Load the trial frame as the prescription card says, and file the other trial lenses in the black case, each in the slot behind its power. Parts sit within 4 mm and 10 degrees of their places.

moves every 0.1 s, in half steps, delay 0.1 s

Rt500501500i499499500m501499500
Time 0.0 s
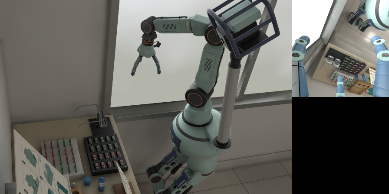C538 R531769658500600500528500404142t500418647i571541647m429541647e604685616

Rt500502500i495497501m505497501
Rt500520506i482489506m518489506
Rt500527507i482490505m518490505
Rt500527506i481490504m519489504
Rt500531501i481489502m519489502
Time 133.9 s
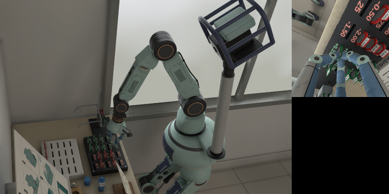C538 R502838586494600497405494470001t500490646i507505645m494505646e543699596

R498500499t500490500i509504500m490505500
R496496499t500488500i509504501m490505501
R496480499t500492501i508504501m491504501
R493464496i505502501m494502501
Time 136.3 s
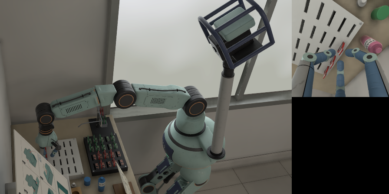C538 R425832547500600500405500470026t500479647i518511646m482511647e506757576

R498500499
hold
hold
R498512499t500505500i496498500m504497500
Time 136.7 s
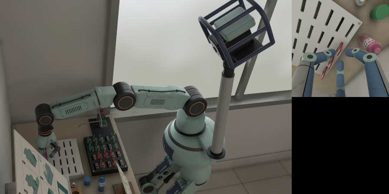C538 R425832546500600500405500470026t500479647i518511646m482511647e506757576

R498524499502500501500
R500528500t500505500i496498500m504497500
R500522500t500505500i496497500m505497500
R499512502t500505500i496497500m505498500
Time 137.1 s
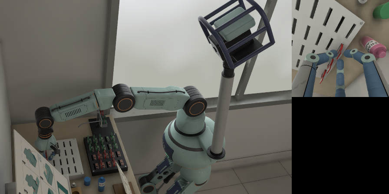C538 R425837546500600500405500470016t500485647i514509646m486508647e505760576

Rt500505500m505498500
Rt500505500i496498500m505497500
Rt500505500i496498500m505497500
Rt500500499i496497500m501499500
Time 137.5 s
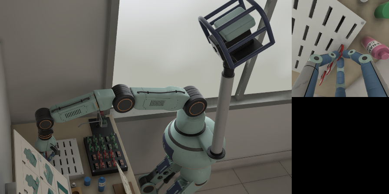C538 R425838547500600500405500470006t500490647i510507647m491506648e505760576

R500498500t500499499i495497500
R500484500i495496499
R500464500t500506498i494496497m507495496
R504442501t500517491i483490487m520488486
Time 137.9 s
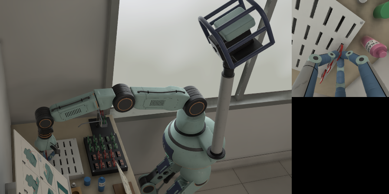C538 R425832547499600500405500470002t500489647i506504647m492505647e506758576

R512430502t500526484i473484476m530482475
R533438508t500528481i471482471m531481471
R557458518498500499500t500526482i470482471m531481471
R576476526497500501500
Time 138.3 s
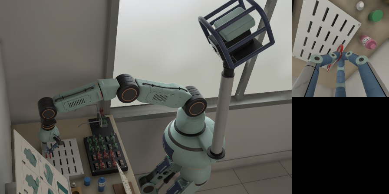C538 R434821549499600499405499470000t500491645i505504645m495504646e511740578

R587488529
R592498528499500502500
R594500529
R594500529498500499500
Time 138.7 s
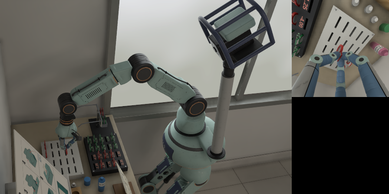C538 R451820555496600498405496470000t500492645i505504645m495504646e525717583

R594500529497500501500
R591504530
R589510530500498500500
R567528521
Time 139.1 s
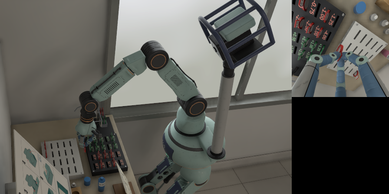C538 R474822562494600497405494469000t500492645i505504645m495504646e537704588

R538548512
R513552504
R504540501
R502524501
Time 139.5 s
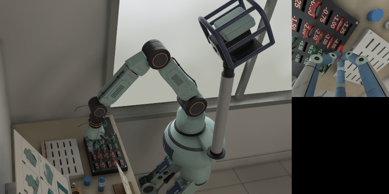C538 R477831563495600497405495469000t500492645i505504645m495504646e535706587

hold
hold
R497502501499500504500
R496506501
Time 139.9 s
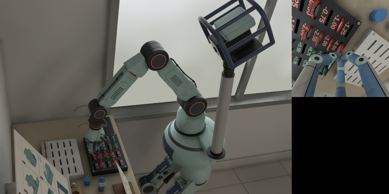C538 R477833563494600496405493469000t500492645i505504645m495504646e535706587

R497508501499500502500
R497510501
R500512500
R500516500
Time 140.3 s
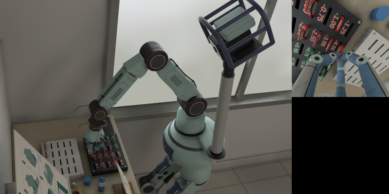C538 R476835563493600496405493469000t500492645i505504645m495504646e534708586

R500520500
R500520500
R500512500
R500504500
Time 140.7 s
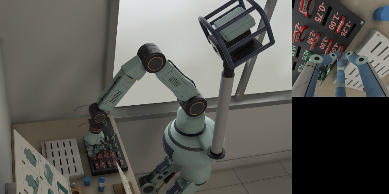C538 R476838563494600496405493469000t500492645i505504645m495504646e532709585

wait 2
Rt500513493i484490488m517489488
R500500500500502500500t500499500i499500500m501500500
R498500499t500498500i502501500m498501500
Rt500496500i503502500m497502500
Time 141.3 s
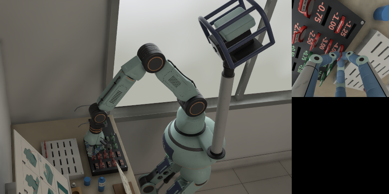C538 R476838563493600496405493470002t500489646i506505646m493506646e532709585

R498500499t500490500i510505500m490505500
R498496499t500487500i511505500m490505500
R496480499t500492500m491504500
R490464497
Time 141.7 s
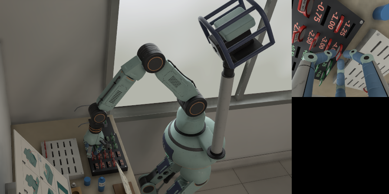C538 R476836563493600496405493470024t500478646i516510646m484510646e533709586

R465458498t500501501
R436464497501498498500
R413480496501498496500
R401496496501500496500
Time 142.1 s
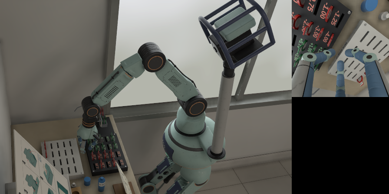C538 R463829562495600497405494469026t500478647i518511646m482511646e529711586

R397500495503500497500
R395500495503502497500
R395502495
R397504495501500498500
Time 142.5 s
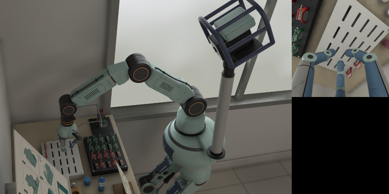C538 R438829561499600499405498470026t500479647i518511646m482511646e516728585

R401506496503500499500
R413510496502500501500
R440514496500500500500
R467516498
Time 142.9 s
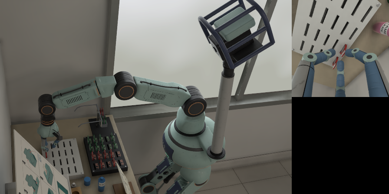C538 R422831560501600500405501470026t500479647i518511646m482511646e505753583

R484510499
hold
hold
hold
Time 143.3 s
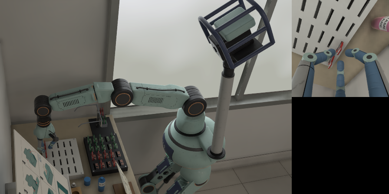C538 R421832560500600500405500470026t500479647i518511646m482511646e503758583

R501512498t500506500i497498501m503498501
R501524498
R501526498t500506499i496498500m503497500
R500522500t500506500i495497500m505497500
